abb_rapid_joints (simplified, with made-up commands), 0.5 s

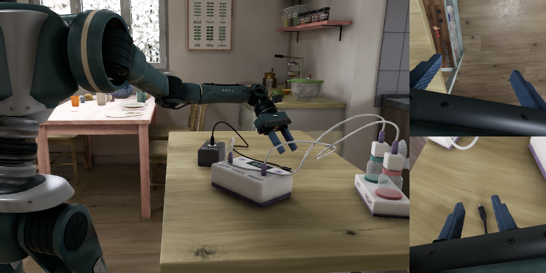R joints 67 5 80 59 -108 -75 -101, 386 -638 75, -49 -51 -71, -72 70 0, 44. L joints 102 6 -87 88 -78 95 -98, 414 -49 250, 0 0 -100, 0 100 0, 110. Torso joints 447. Base. Camera -712 -595 374, 95 19 -24, 20 -98 1
T_ROB_R: MoveAbsJ [66.7,4.9,80.2,58.9,-108.0,-75.4,-101.3], v10, fine, tool0;
T_ROB_R: g_MoveTo 43.7;
T_ROB_L: MoveAbsJ [102.0,6.4,-86.6,87.7,-78.2,95.1,-97.8], v10, fine, tool0;
T_ROB_L: g_MoveTo 110.0;
Set_torso [446.7];
Set_base [0.0,0.0,0.0];

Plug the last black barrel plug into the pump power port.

T_ROB_R: MoveAbsJ [65.2,3.5,82.1,60.2,-107.6,-71.1,-102.8], v40, fine, tool0;
T_ROB_R: g_MoveTo 32.7;
T_ROB_L: MoveAbsJ [102.1,6.4,-86.5,87.5,-78.1,95.2,-97.9], v10, fine, tool0;
Set_torso [445.8];
